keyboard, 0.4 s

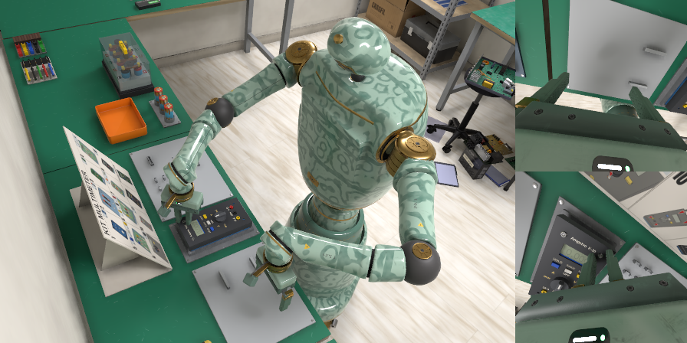R -136 1091 793, 0 100 0, -97 0 25, 19. L 117 1026 549, 0 100 0, -48 0 88, 110. Base. Camera 1953, 6 73 68, 100 -8 0

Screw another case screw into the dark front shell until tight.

R> r1 e11 x19
